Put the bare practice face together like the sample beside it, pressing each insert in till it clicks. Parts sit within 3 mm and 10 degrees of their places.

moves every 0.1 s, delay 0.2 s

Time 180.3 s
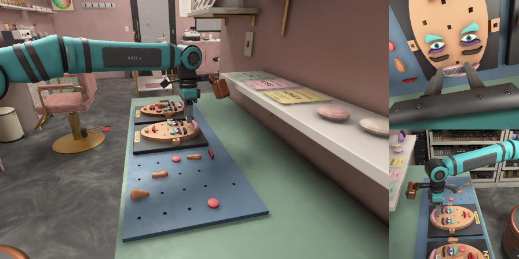C525 R492585447500600499478501597045

hold
R499506499
R499514499
R499517499
R499514499
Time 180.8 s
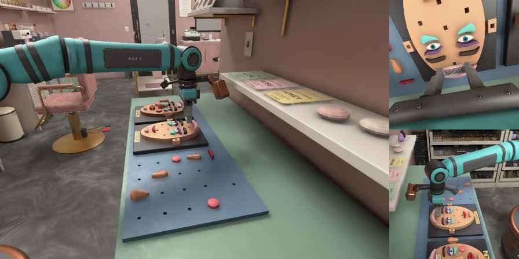C525 R492585448500600500478500597045

R499507499
hold
hold
hold
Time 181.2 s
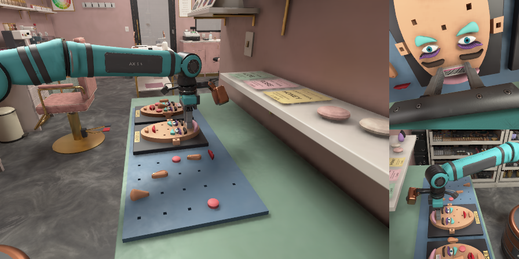C525 R492591448500600500478500597045

R499506499
R499513499
R499513499
R499510499
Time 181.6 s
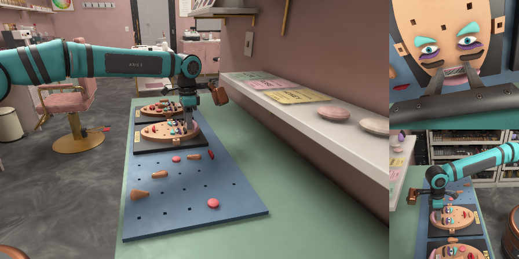C525 R492592448500600500478500597045

R499505499
R499500499500500500510
R499499499500500500506
hold
hold
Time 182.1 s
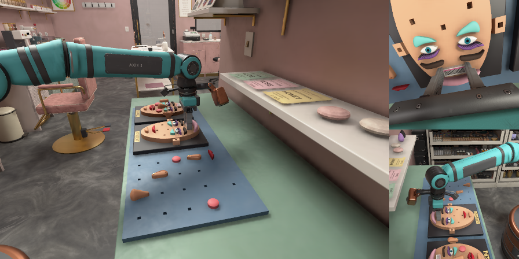C525 R492593448500600500478500597054

hold
hold
hold
R499490499
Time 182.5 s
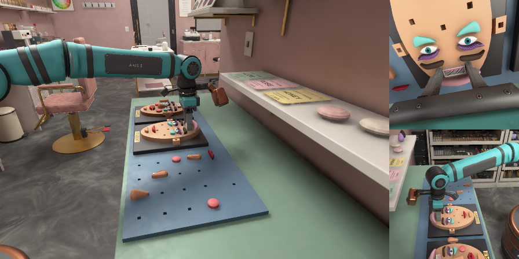C525 R492592448500600500478500597051

R499482497
R501477487
R503480475500500500513
R507488460
R510497450
